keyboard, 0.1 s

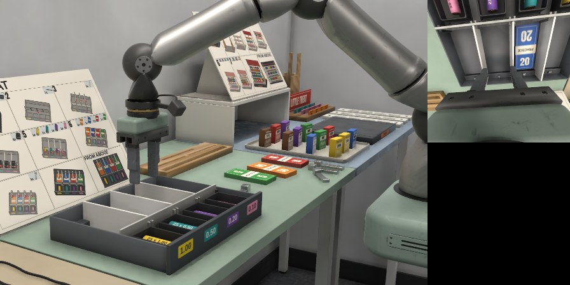R -134 329 1140, 1 100 -1, -51 0 -86, 50. Base. Camera 415, 0 22 97, 100 -2 0

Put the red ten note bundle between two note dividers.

> d12 w19
